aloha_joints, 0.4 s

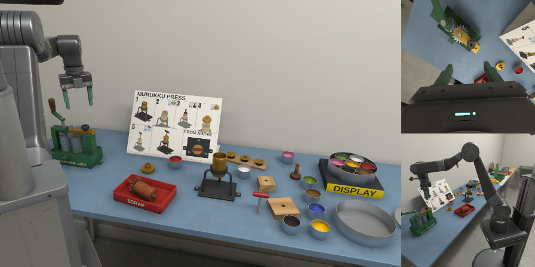R joints 18 37 60 0 83 163, 585 -238 1108, 0 0 -100, -1 -100 0, 75. Torso joints 469. Base. Camera -604 -27 1533, 75 -50 -43, -54 -84 3
[0.310, 0.643, 1.043, -0.003, 1.452, 2.841, 0.68, 0.469, 0.000, 0.000, 0.000]

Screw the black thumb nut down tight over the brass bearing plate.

done
